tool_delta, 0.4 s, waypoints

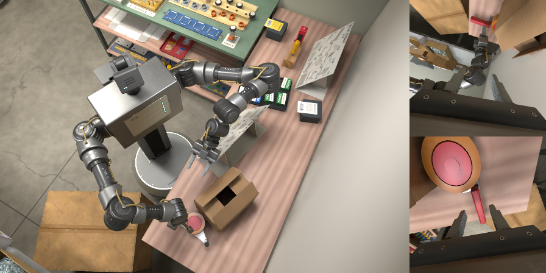R -177 1463 162, -16 98 8, -48 0 -88, 52. L -59 1146 325, -42 64 -64, 87 9 -48, 58. Base. Camera 2342, -2 92 38, 100 2 0

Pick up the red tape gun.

R512502568500500500490 L500500500 B500500500
